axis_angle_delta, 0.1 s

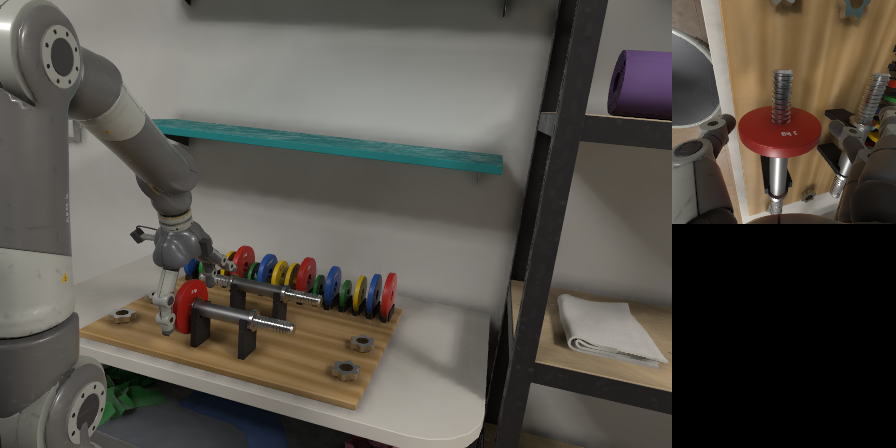R 479 108 103, 28 2 -96, 96 7 28, 129, tips 0 -79 176, 30 121 159, 0 74 178, -30 119 162. Base. Camera -299 -486 522, 91 34 -24, 37 -92 9

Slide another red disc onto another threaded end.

position: -0.2 -0.5 2.0; rotation: -0.23 -0.97 0.00 0.5; gripper: 12.8; thumb: 0.0 0.0 0.1; index: 0.0 0.3 -0.3; middle: 0.0 -0.2 0.0; ring: 0.0 0.5 -0.5
base: 0.0 0.0 0.0
